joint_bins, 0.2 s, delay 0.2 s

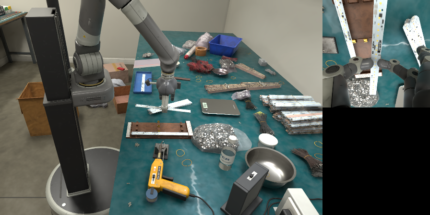R joints 74 17 45 130 -29 46 -94, 394 -205 113, 1 3 -100, 42 91 3, 7, tips 0 -18 157, 30 101 174, 0 12 160, -30 101 173. Torso joints 672. Base. Camera 40 -1093 727, 30 79 -54, 95 -32 5

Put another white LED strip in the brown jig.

121 140 116 131 115 113 139 0 128 128 128 128 128 128 128 128 128 128 128 128 128 128 128 128
